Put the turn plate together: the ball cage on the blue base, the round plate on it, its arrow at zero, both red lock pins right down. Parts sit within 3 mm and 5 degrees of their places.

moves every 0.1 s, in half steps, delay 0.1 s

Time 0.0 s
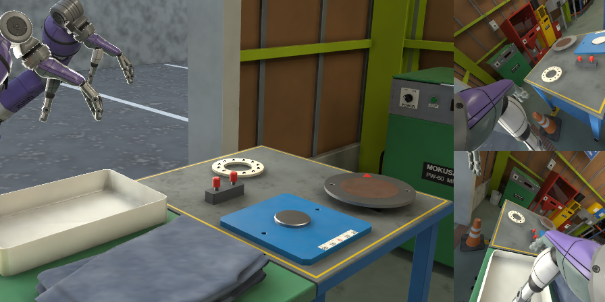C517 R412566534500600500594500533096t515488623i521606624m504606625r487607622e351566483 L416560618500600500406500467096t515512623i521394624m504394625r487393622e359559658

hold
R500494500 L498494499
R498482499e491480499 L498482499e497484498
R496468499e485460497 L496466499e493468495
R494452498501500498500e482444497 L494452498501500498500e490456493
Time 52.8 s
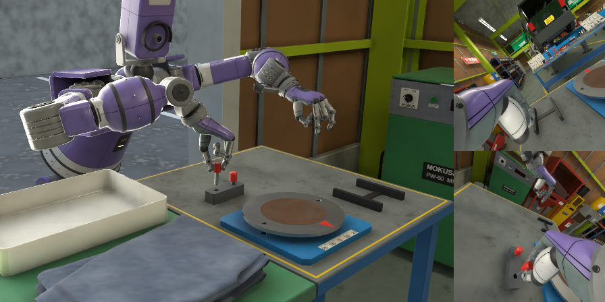C517 R497599548500600500596500527006t515532624i516562626m507544564r490542557e407566511 L564587583530591472433541562000t522456580i517451625m506456575r489429621e531554688

R584472474500532500500m500500499r500501499e574474510
R594492471500534500500e574482513
R597502470498534499500 L500500500
R597504470498534499500
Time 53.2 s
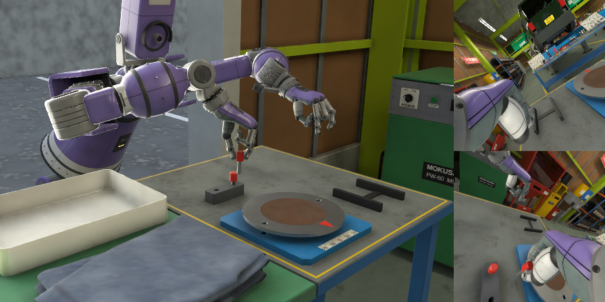C517 R513592543499600501600501504006t515532624i516562626m507545563r490543556e421561513 L564587583530591472433541562000t522456580i517451625m506456575r489429621e531554688

R598504469498534499500
R599504467498534499500
R598504469498534499500e585492543
R595506469498532499500e580486549
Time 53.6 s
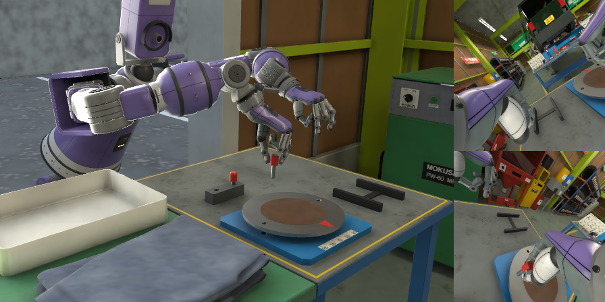C517 R533592536499600501598501480006t515532624i516562626m507545563r490543556e439559520 L564587583530591472433541562000t522456580i517451625m506456575r489429621e531554688

R588504472497530498500e575492553
R579506475497528498500e573496556
R558518480497524498500
R543530484498520499500
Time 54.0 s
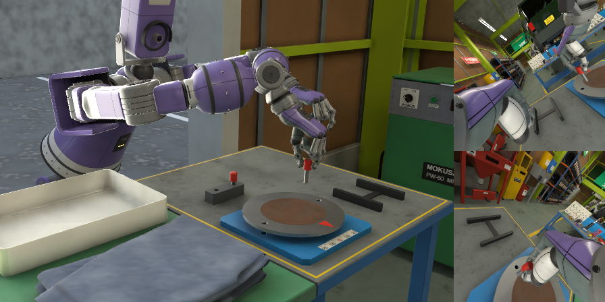C517 R552593531499600501591501459006t515532624i516562626m507545563r490543556e456557531 L564587583530591472433541562000t522456580i517451625m506456575r489429621e531554688

R524536490498512499500
R508534499498506499500
R500520500
Rt503511496i501488496
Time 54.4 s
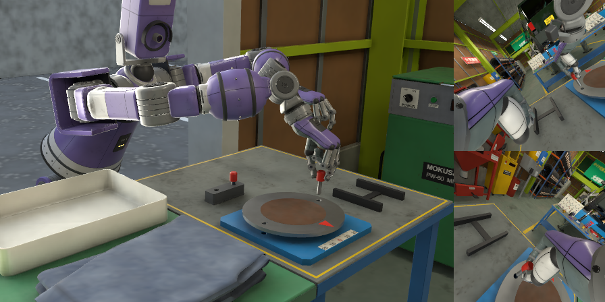C517 R558599529499600500586501450006t515532624i516562626m507545563r490543556e462560536 L564587583530591472433541562000t522456580i517451625m506456575r489429621e531554688

hold
hold
R500508500498500496500
R497514500496500495500
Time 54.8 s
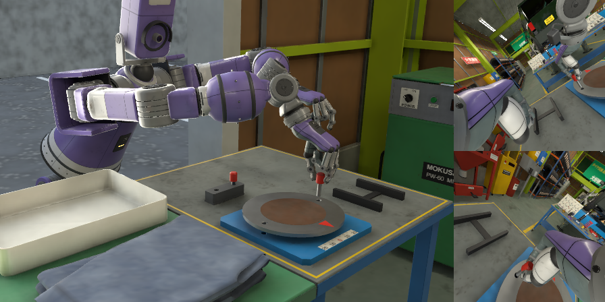C517 R558600529499600500586500450006t516532624i515562625m507545563r490543556e462561535 L564587583530591472433541562000t522456580i517451625m506456575r489429621e531554688

R497518500
R499520502498500499500
R500526500
R500530500
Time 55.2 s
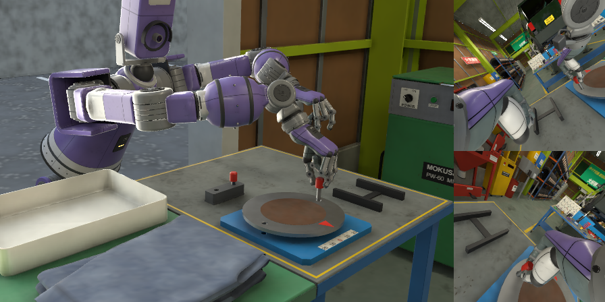C517 R557604529502600498586497449006t517532624i515562625m507545563r490543556e460563534 L564587583530591472433541562000t522456580i517451625m506456575r489429621e531554688

R500526500t501512497
R500520500
R500516500
R500516500
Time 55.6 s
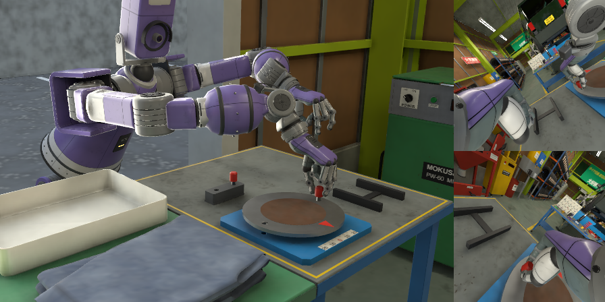C517 R557609529502600498586497450006t516532624i515562625m507545563r490543556e460565533 L564587583530591472433541562000t522456580i517451625m506456575r489429621e531554688

R500510500
hold
hold
Rt500509498i501492498
Rt500503499i500497499
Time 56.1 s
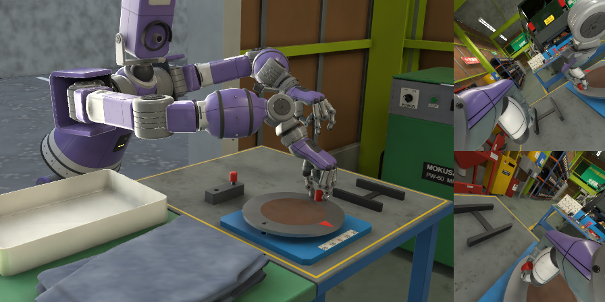C517 R557611529502600498586497450006t516532624i515562625m507545563r490543556e460567533 L564587583530591472433541562000t522456580i517451625m506456575r489429621e531554688

Rt500499500i500501500
Rt500499500i500501500
Rt501498500i500502500
Rt501498500i500502500
Rt500494500i500505500m500500502r500499502
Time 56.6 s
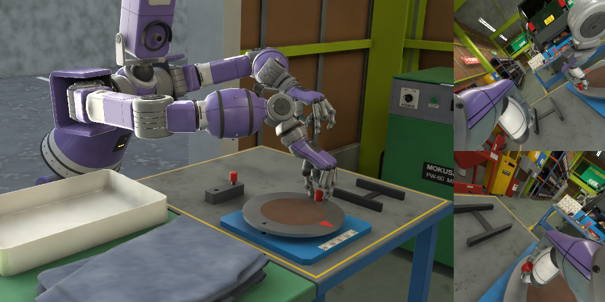C517 R557611529502600498586497450010t516529624i515564626m507545563r490543556e460566533 L564587583530591472433541562000t522456580i517451625m506456575r489429621e531554688

Rt499495500r500499505
Rm500498507r500497506
Rt499499500m500498508r500498506
R500496500i500501500m500499507r500499505
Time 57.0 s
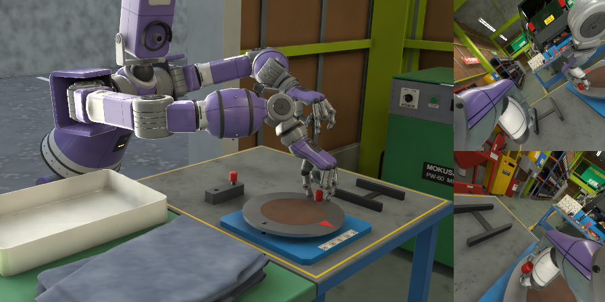C517 R557611529502600498586497450016t516524624i515569626m507543568r490541561e460566533 L564587583530591472433541562000t522456580i517451625m506456575r489429621e531554688

R500472500m499501504r500500504
R496448502m500500502e497468500
R478438514m500501502
R454442527502498501500
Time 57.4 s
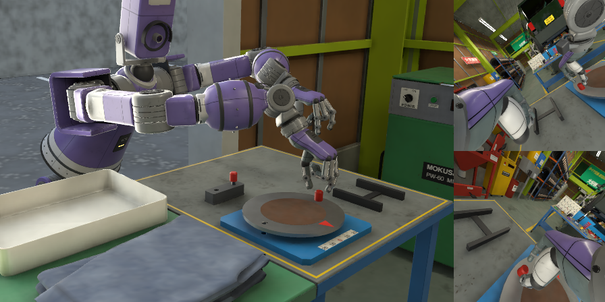C517 R557604529502600497586497450017t515524625i515570626m506543573r490540566e460563533 L564587583530591472433541562000t522456580i517451625m506456575r489429621e531554688

R431464539502496501500
R417488549502496501500
R412500553502496501500e442492461
R408502555502496504500e441490466
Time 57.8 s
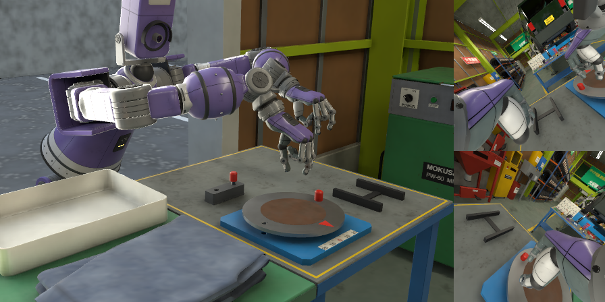C517 R542598538502600498587497452017t515524625i515570626m507544574r490540566e450559526 L564587583530591472433541562000t522456580i517451625m506456575r489429621e531554688

R409502553502496504500e446492472
R412500553502496504500e453496477
R410500554502496504500e453496479 Le499496502
R413504551502496504500e460496484
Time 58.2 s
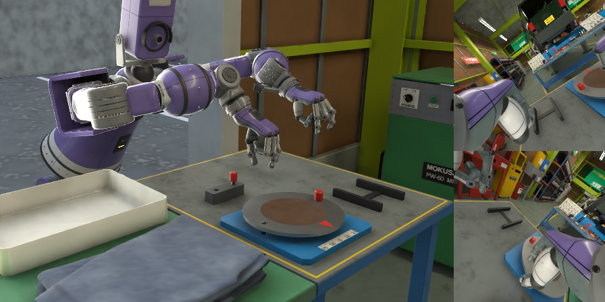C517 R523598549501600499589498454017t515524625i515570626m507544574r490540566e438557519 L564587583530591472433541562000t522456580i517451625m506456575r489429621e531554688

R425514545e466500486
R438532537502496504500e475510490
R464544524e487516494
R486550510
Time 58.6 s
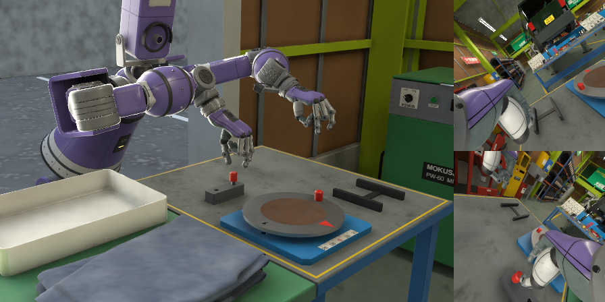C517 R508602558500600499590499456017t515524625i515570626m507544574r490540566e431558516 L564586583530591472433541562000t522456580i517451625m506456575r489429621e531554688

R498548503
R500536500
R500520500
hold
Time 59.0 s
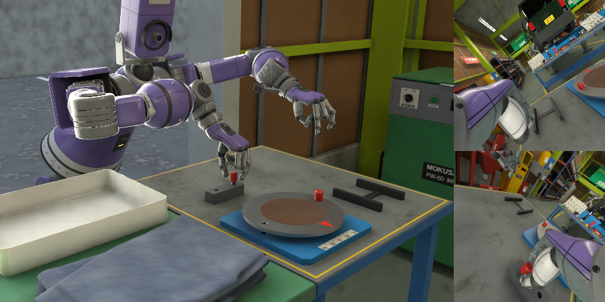C517 R507610558499600500590500457017t515524625i515570626m507544574r490540566e431562516 L564587583530591472433541562000t522456580i517451625m506456575r489429621e531553688

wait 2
R500498500t500506500i500494500
hold
R500498500i500494500
Rt499505500i500494500
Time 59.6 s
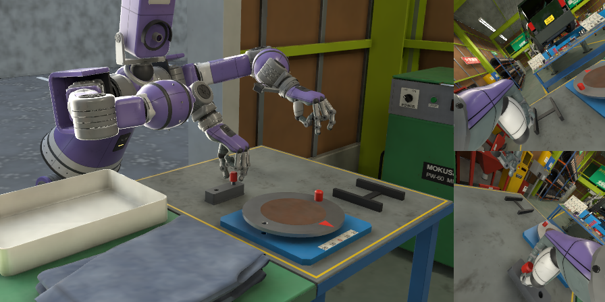C517 R507611558499600500590500457011t515528625i515566626m507544574r490540566e431563516 L564587583530591472433541562000t522456580i517451625m506456575r489429621e531553688

Ri500494500
Rt500501499i500497499
Rt501505498i501494498m500500499
Rt502510497i502490497m500500497r500500497
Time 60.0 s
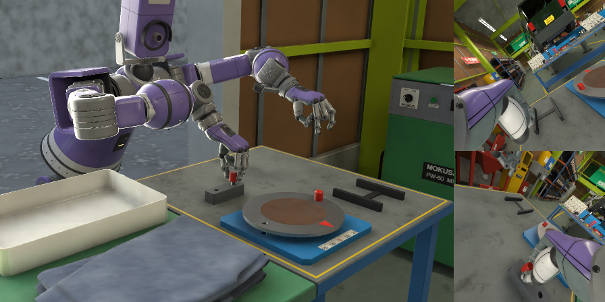C517 R507610558500600500590500457008t515530625i515562626m507544574r490540566e431563516 L564587583530591472433541562000t522456580i517451625m506456575r489429621e531553688

Rt502513496i502489496
Rt501512497m500500497r500500497
Rt501512497i502488496m500500497r500500497
Rm500500497
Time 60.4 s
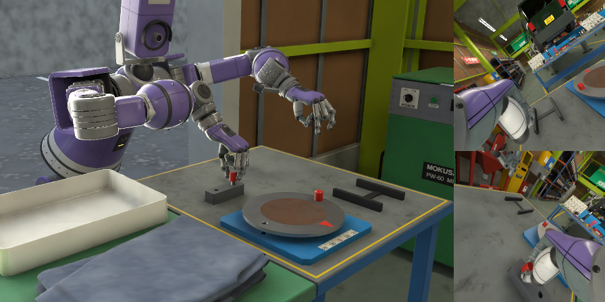C517 R507610558499600500590500457006t515531624i516561625m507544571r490540563e431563516 L564587583530591472433541562000t522456580i517451625m506456575r489429621e531553688

Rm500500497r500500497
R500496500
R500480500m500500497r500501497
R500460500
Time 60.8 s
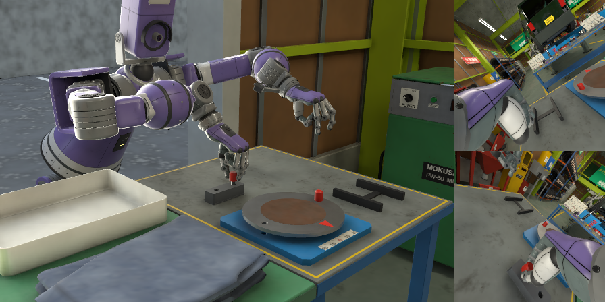C517 R507610558499600500590500457006t515531624i516561625m507544568r490540559e431563516 L564587583530591472433541562000t522456580i517451625m506456575r489429621e531553688

R501440498m500500497r500501498
R503426492e495460504
R509434467500502500500m500501497r500501499
R515448437500504500500
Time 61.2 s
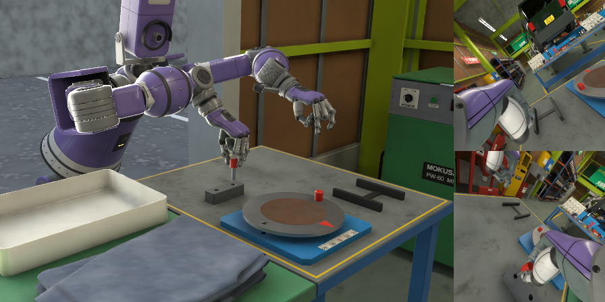C517 R507599558500600500590500457006t515531624i516561625m507544565r490541557e430557516 L564587583530591472433541562000t522456580i517451625m506456575r489429621e531553688

R521476415
R523492404500502500500r500501499
R526500401500504500500
R525502402
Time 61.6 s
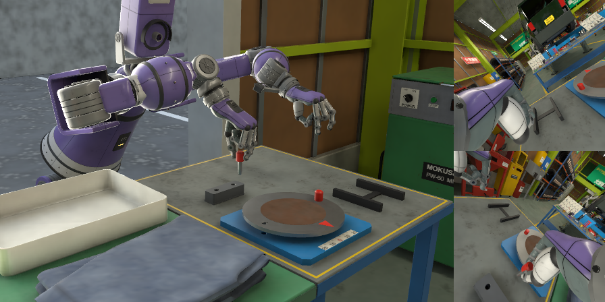C517 R511592541499600500589501455007t515531624i516561625m507545563r490542556e425556515 L564587583530591472433541562000t522456580i517451625m506456575r489429621e531553688

R525502402498504499500
R525504398e497504498
R525504402500502497500
R525500405500504497500
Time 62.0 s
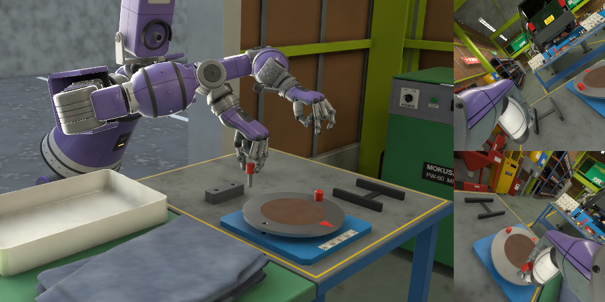C517 R517593520499600500588501453007t515531624i516561625m507545563r490543556e423559514 L564587583530591472433541562000t522456580i517451625m506456575r489429621e531553688

R523500411
R518506425
R515518440498502499500
R513528460
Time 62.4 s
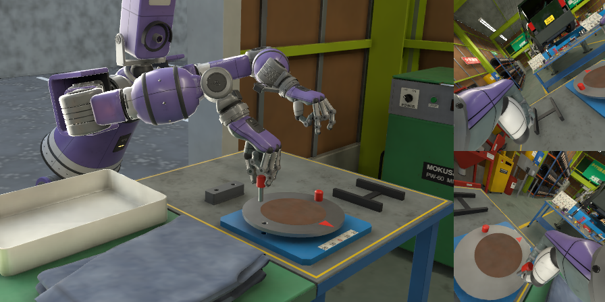C517 R521593501500600501587501451007t515531624i516561625m507545563r490543556e426560515 L564587583530591472433541562000t522456580i517451625m506456575r489429621e531554688

R507534480t502512497i501489497
R502532494500502500500
R500518500
R500506500
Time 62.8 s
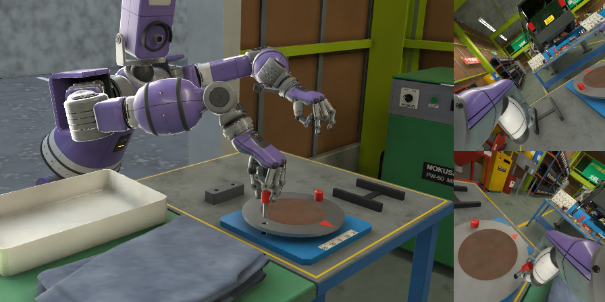C517 R523599496500600500587500450006t516532624i516562626m507545563r490543556e428563515 L564587583530591472433541562000t522456580i517451625m506456575r489429621e531554688

hold
hold
R499506502497500500500
R499510502496500499500
